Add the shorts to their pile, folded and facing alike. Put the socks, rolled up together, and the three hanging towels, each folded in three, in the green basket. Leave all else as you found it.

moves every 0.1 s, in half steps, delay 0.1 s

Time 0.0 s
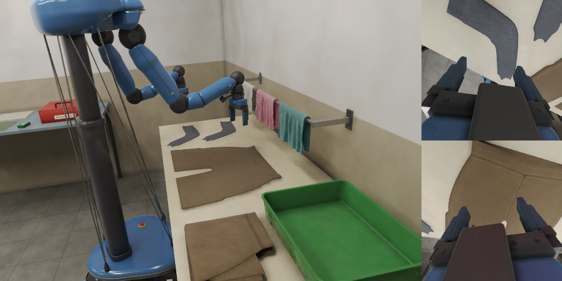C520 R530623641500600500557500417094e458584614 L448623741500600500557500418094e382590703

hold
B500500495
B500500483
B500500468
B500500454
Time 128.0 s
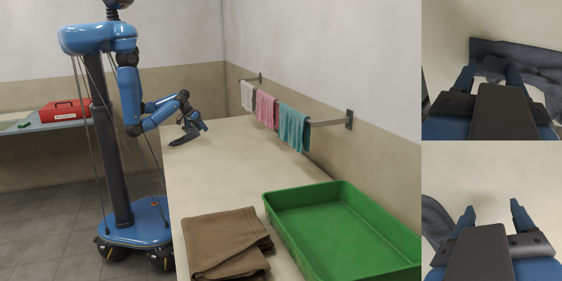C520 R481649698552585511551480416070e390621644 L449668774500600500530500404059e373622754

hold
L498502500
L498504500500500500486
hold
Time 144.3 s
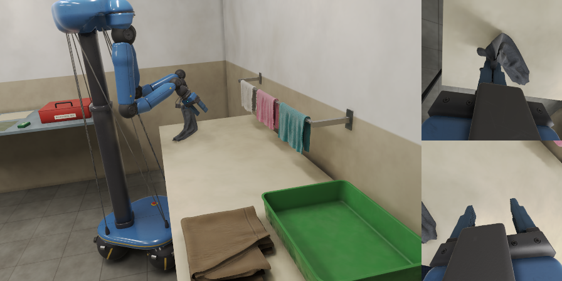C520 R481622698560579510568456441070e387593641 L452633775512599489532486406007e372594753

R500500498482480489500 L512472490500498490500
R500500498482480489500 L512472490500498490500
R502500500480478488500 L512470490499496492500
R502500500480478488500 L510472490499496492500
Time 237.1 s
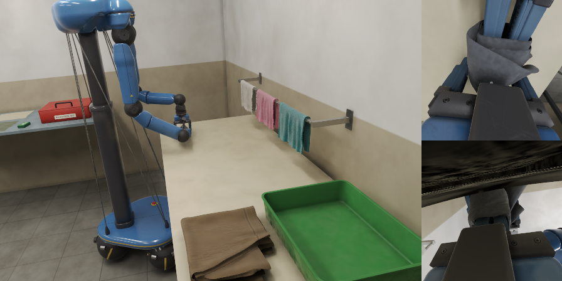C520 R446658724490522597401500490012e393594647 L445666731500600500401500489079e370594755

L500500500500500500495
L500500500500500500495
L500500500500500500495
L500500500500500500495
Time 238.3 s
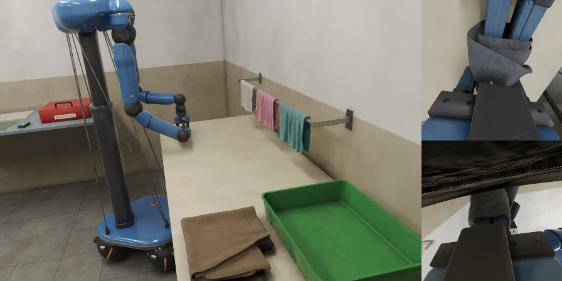C520 R446658724490522597401500490012e393594647 L446666731500600500401500489049e370594754

L500500500500500500495
L500498500500500500495
L498498500500500500495
L498500500500500500495
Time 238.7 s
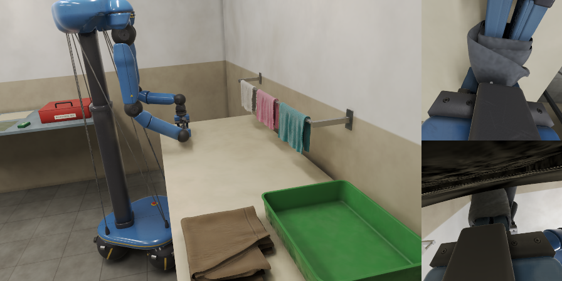C520 R446658724490522597401500490012e393594647 L446666731500600500401500489039e370594754

L500500500500500500495
L500500500500500500495
L500500500500500500495
L498500500500500500495
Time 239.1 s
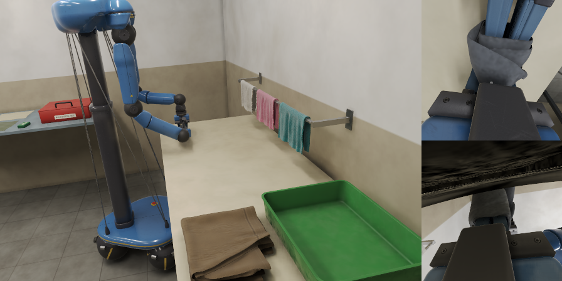C520 R446658724490522597401500490012e393594647 L446666731500600500401500489031e370594754

L498500500500500500495
L500500500500500500495
L500500498500500500495
hold
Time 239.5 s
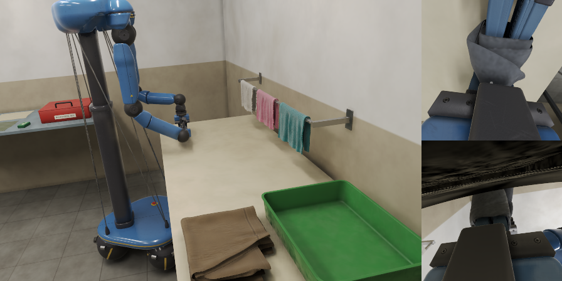C520 R446658724490522597401500490011e393594647 L446666731500600500401500489024e370594754

L498498500500500500495
hold
L498500500500500500495
hold
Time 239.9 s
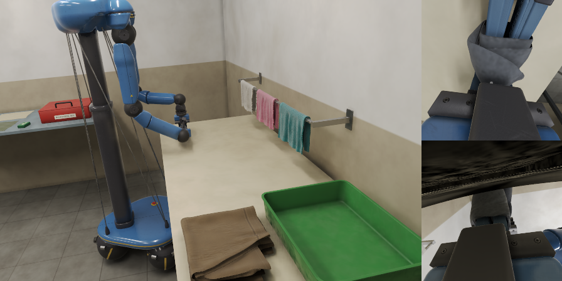C520 R446658724490522597401500489011e393594647 L446666731500600500401500489021e370594755

hold
hold
L500500498500502500495
hold
L498500498500500500504
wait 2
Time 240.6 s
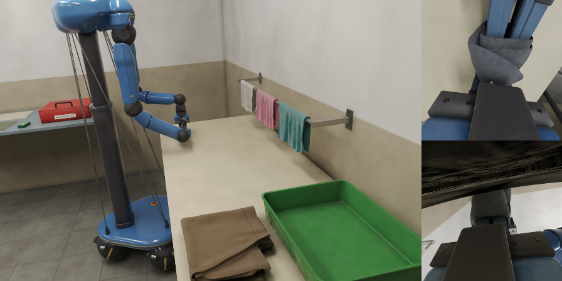C520 R446658723490522597401500490011e393594647 L446666731500600500401500489020e370594754

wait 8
R502498498
R503498496
R503498496
R501496494
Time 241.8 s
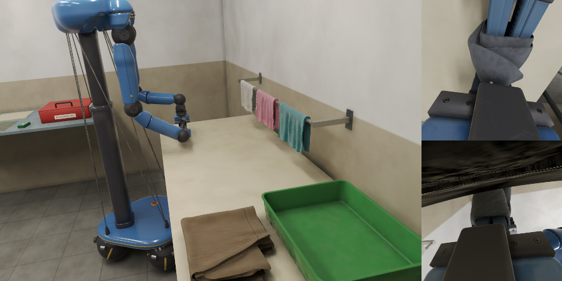C520 R446658723490522597401500489011e393594647 L446666730500600500401500489020e370594754

R501496492
R504496490
R502496488 L497502504500500500504
R502496488
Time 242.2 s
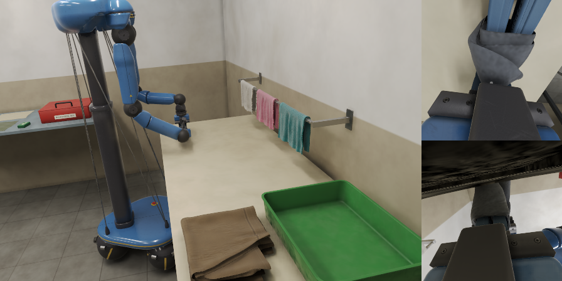C520 R446657721490522597401500490011e392594647 L446666730500600500401500489019e370594755

R502496488 L500500502
R502496486 L500500502
R503496484
R503496484 L497502504502500500504
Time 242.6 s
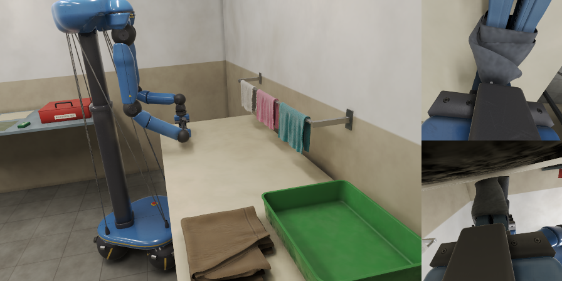C520 R446657719490522597401500490012e392594647 L446666730500600499401500489018e370594754

R501496484
R501496484
R501496482
R501496482
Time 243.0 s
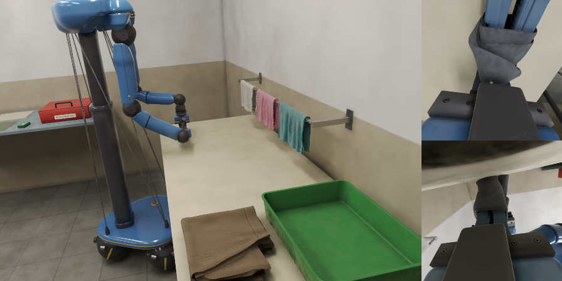C520 R447656716490522597401500490012e391594647 L446666730500600500401500489018e370594755

R501496484
R501496484
R501496484
R501494482
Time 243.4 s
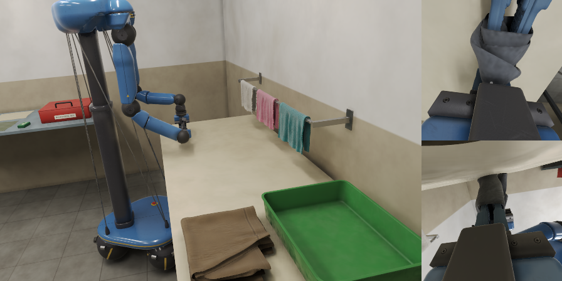C520 R447655712490522597401500490013e390594648 L445666730500600500401500489018e370594755

R503494482
R503496484
hold
R500500498
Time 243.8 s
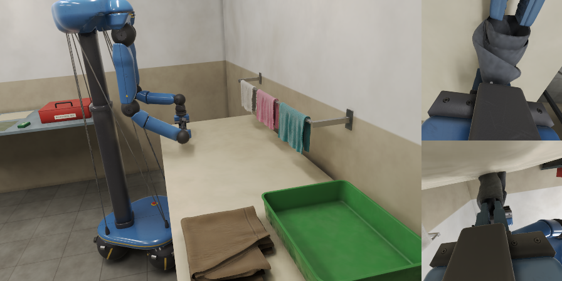C520 R448654709490522597401500490013e389594648 L445666731500600500401500489018e370594755

hold
hold
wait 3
R504478474489506492508 L503462505501500496500
R513456449479510482517 L507426507499500492500
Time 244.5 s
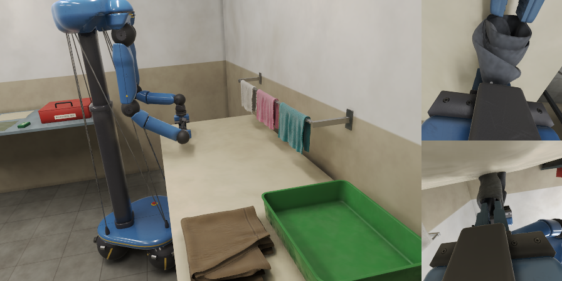C520 R448654708491523597400501490013e386594648 L446665731500600500401501489018e369594755

R516452442474512477500 L508418510500500490500
R519454447474512477518 L510426514502500490500
R529456450473512479500 L517434517502496490500
R539460450473512481504 L525442519502494490500
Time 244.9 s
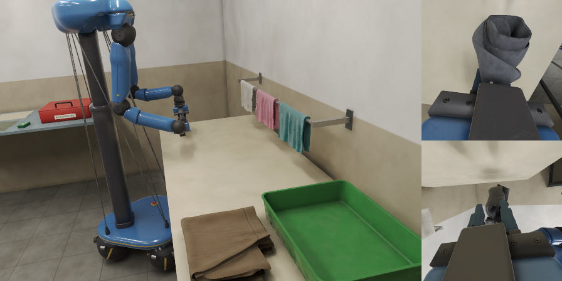C520 R452644696505542591401516498033e374591651 L448648733508600501401508489018e367594755

R545460449472512483500 L532446524502492490500
R545460449472514483503 L536448529502492488500
R543462449473514481500 L535452530502492488500
R541464450473512481504 L535456530504490490500
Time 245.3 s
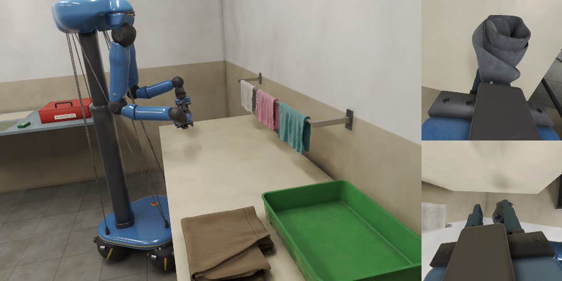C520 R461635684520559578404529502040e371591653 L455636739516599502403516484018e369594754

R538466454473512481500 L536460529504490490500
R533470461473510481500 L534462526502492488500
R525476472474502483500 L529468521502492488500
R520480479476494484503 L526470517502492490500
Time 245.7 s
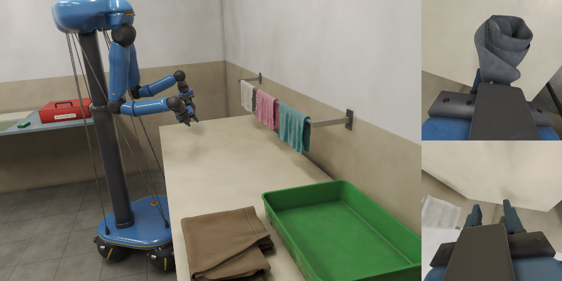C520 R469628675534570563410543502044e371590653 L462627745523597505405524478018e374594754

R515482482478484484500 L524472514503494492500
R511482484478478486500 L522474514503494494500
R511482486478476488500 L522474514503494492500
R511482486478474488500 L522474512503494492500
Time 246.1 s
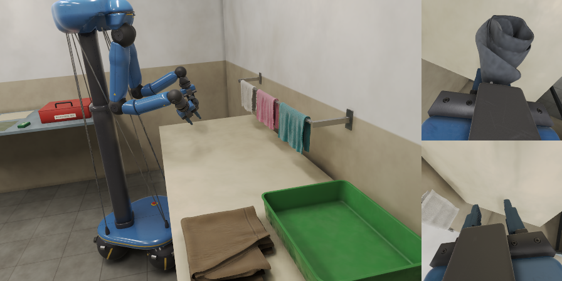C520 R472624671535576555416552483047e375591652 L468621748528596508408529474018e377594753

R510482488480474488500 L523474510503494492500
R510482488480474488503 L523474510503494494500
R510484488478476488500 L523476510501494494500
R510484488478476488504 L525476508501494492500
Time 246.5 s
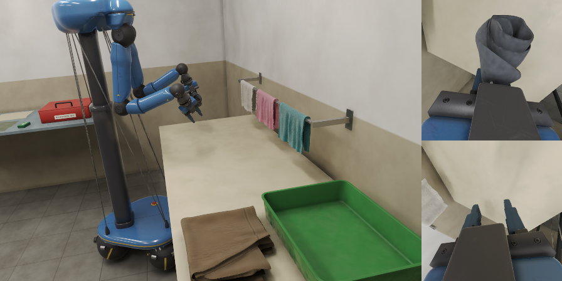C520 R475620668532581549427554458047e380593651 L472616750532594512411534471018e382594753

R510484488478474488500 L525476506503496492500
R510486488478474488500 L524478504503496492500
R508486489480476488500 L524478504503494492500
R508486489480476488500 L522480504503494494500
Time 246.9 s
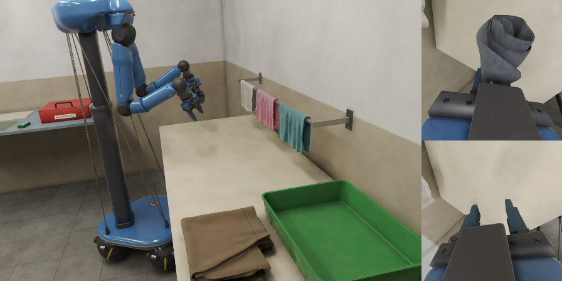C520 R477617665531586540442551436051e384593650 L478611752537592515414539468018e386593752

R508486489478474488500 L522480502501494494500
R510488492478474488503 L524480500501494492500
R510488492478476488500 L524482500503494492500
R508488491480476486504 L523482498503494492500
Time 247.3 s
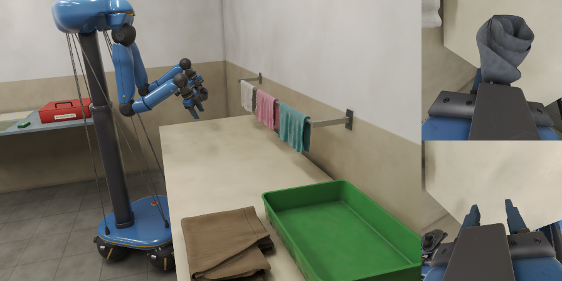C520 R479614663532589532460543419051e387594649 L483607752540590518417544465018e391592751

R507490493480474486500 L521484496503494492500
R507492493478474488503 L521484496503494492500
R507490493478476488500 L521484494501496494500
R507492493478476488500 L519488493501496494500
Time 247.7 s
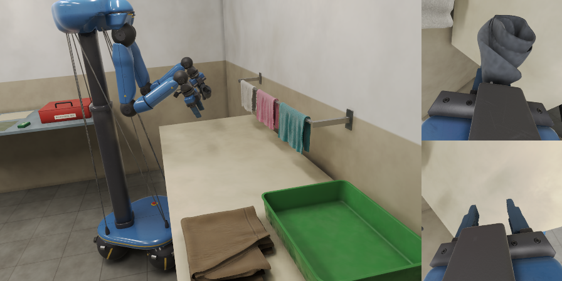C520 R481612661535590524481532407056e388594648 L488603751544587522421549463017e394591750

R507492495478474488500 L519490493503494492500
R505494497480474488500 L520490489503494492500
R505494497480476488500 L519490487503494492500
R505496497478476488504 L517494487501494492500
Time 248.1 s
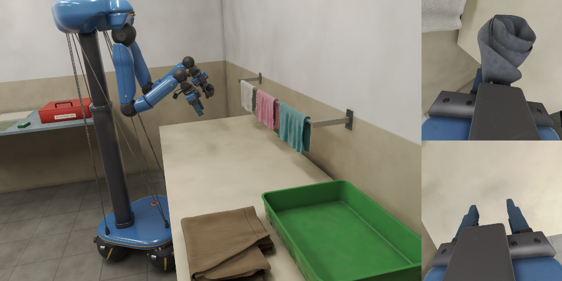C520 R482610660540590516502517401056e387594648 L493601749547585525425553461017e397591748

R504496499478476486500 L517494485501494492500
R504496499480476488500 L517496485503496494500
R504498499489486492500 L510498492
R502500500496496497500
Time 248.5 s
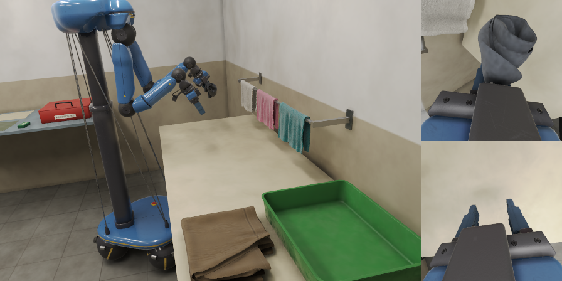C520 R483609660545589510520500402061e385593647 L496600746549582528428557459017e399590747

hold
hold
R498500500
hold
